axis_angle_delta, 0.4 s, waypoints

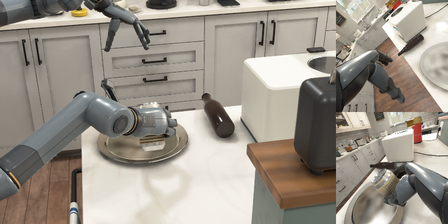R 570 -162 109, 0 76 -65, 100 1 0, 59, tips 16 12 123, 27 87 125, 6 88 124, -16 87 121. L 549 149 218, 0 0 -100, -100 0 0, 96, tips 17 13 122, 29 -106 123, 6 -107 125, -18 -107 121. Camera 450 -1203 681, 14 88 -46, 98 -17 -3

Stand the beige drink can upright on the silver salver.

right position: 1.6 3.9 -0.2; rotation: 1.00 -0.01 -0.01 17.4; gripper: 4.4; thumb: 0.5 3.9 -1.1; index: -0.2 -2.4 -0.3; middle: 0.0 -1.3 -0.2; ring: 0.0 -0.7 0.0
left position: -0.1 0.0 0.0
